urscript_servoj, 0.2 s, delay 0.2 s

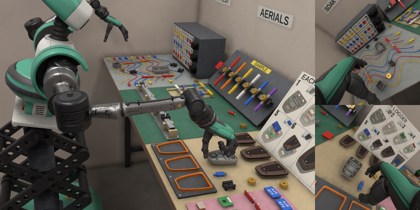R joints 84 92 -66 87 94 -58 -5, 525 -555 79, -1 1 -100, 100 -1 -1, 56, tips 15 11 124, 24 82 125, 6 83 126, -10 40 66, -21 39 60. L joints 110 113 -73 115 96 -75 2, 398 502 173, 0 0 -100, -100 0 0, 96, tips 15 12 123, 21 -106 124, 4 -106 125, -13 -107 122, -28 -104 102. Torso joints 156. Base. Camera 64 -1384 670, 27 86 -42, 96 -28 4
servoj([1.4715, 1.6054, -1.1534, 1.5198, 1.6389, -1.0120, -0.0864]) # right
rq_move(106) # right
set_thumb([0.015, 0.011, 0.124]) # right
set_index([0.024, 0.082, 0.125]) # right
set_middle([0.006, 0.083, 0.126]) # right
set_ring([-0.010, 0.040, 0.066]) # right
set_little([-0.021, 0.039, 0.060]) # right
servoj([1.9160, 1.9770, -1.2684, 2.0014, 1.6770, -1.3013, 0.0426]) # left
rq_move(0) # left
set_thumb([0.015, 0.012, 0.123]) # left
set_index([0.021, -0.106, 0.124]) # left
set_middle([0.004, -0.106, 0.125]) # left
set_ring([-0.013, -0.107, 0.122]) # left
set_little([-0.028, -0.104, 0.102]) # left
set_torso([0.156])
set_base([0.000, 0.000, 0.0000])

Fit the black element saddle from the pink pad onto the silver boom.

servoj([1.4460, 1.4950, -1.1346, 1.1892, 1.7276, -1.0112, -0.3504]) # right
set_ring([-0.010, 0.041, 0.066]) # right
set_little([-0.021, 0.039, 0.059]) # right
set_base([0.000, 0.000, 0.0002])
